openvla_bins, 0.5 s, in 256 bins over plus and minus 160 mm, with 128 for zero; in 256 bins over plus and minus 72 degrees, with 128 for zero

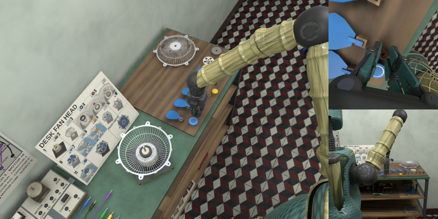R 159 4 1335, 11 51 85, 90 31 -30, 18. Base. Camera 1201, -11 -51 -85

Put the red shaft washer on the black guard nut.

92 137 82 124 110 98 36 128 128 128
